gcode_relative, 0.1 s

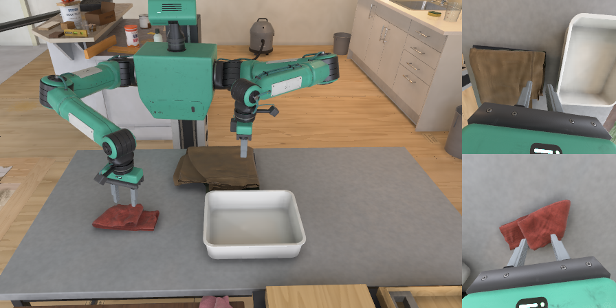R 695 -51 85, 1 -7 -100, -15 -99 7, 49. L 527 311 182, 0 0 -100, 100 0 0, 29. Base. Camera 1509 338 815, -83 -6 -55, -8 100 1

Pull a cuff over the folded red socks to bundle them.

T1 G91 G1 X0.1 Y6.2 Z-3.9 A-1.1 B0.1 C1.7 S49.3
